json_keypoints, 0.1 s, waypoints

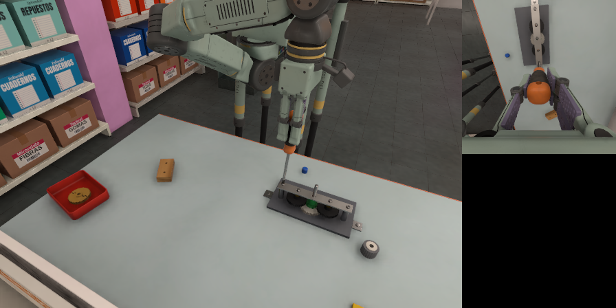R 551 279 212, 0 1 -100, 100 5 0, 30. Base. Camera 1002 440 520, -64 -45 -63, -57 82 0
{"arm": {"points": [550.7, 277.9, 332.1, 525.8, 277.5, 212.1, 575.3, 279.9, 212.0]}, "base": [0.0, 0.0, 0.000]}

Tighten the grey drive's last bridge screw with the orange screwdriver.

{"arm": {"points": [550.2, 277.8, 331.1, 541.6, 283.3, 211.1, 559.2, 273.9, 211.1]}, "base": [0.2, -0.2, 0.000]}
